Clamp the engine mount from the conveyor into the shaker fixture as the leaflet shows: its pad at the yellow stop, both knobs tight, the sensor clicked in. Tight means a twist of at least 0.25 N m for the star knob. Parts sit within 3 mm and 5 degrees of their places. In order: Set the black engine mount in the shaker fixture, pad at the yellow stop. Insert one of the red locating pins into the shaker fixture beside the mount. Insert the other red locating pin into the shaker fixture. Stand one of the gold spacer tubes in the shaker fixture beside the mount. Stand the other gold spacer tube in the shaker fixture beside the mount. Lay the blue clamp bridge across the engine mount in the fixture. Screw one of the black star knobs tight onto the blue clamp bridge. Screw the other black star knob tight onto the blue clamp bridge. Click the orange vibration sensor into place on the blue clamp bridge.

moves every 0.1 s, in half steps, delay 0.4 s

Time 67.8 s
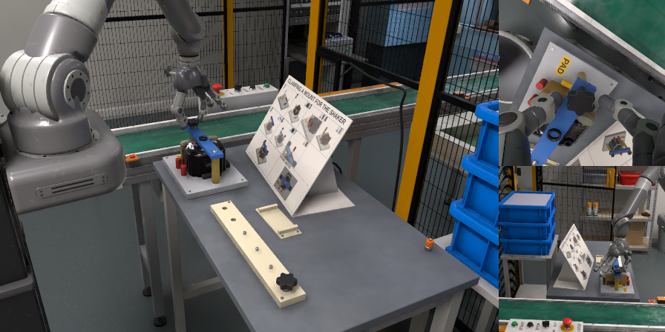C527 R458635589500600500558500581050t500461676i530622659m500534678r470624657e435502517

Rt500505499i500502498m500492498r500499500
Rt500502500i500503497m500498500r500500499
Rt500506499i500503498m500491498r500499501
Rt500515496i500499500m500478493r500496504
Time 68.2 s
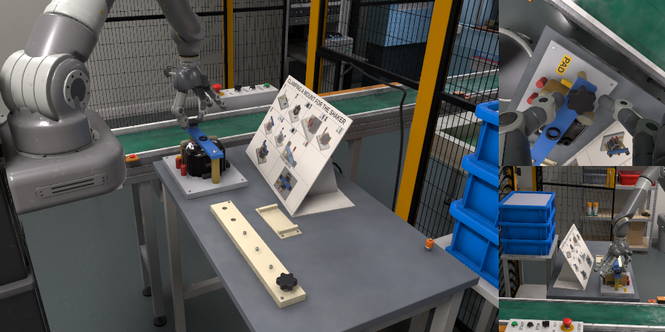C527 R458636589500600500558500581047t500463676i530622659m500533678r470624657e435502517

Rt500524492i500495504m500466486r500493506
Rt500524491i500492506m500466485r500492506
R500498500500506500500t500524491i500492506m500465485r500492506
R500498500500544500500i500492506r500492506
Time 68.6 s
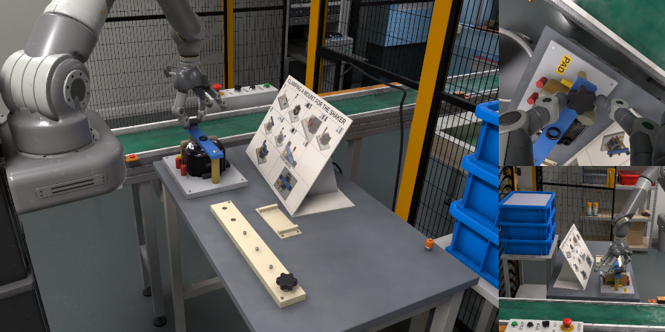C527 R458636589500600500558500581036t500468676i530621660m500528678r470624657e436502517

R502498499500584500500i500492505r500492505
R502498499500600500500i500492505r500492505
R502498499500596500500i500492505r500492505
R500498500500560500500i500492505r500492505
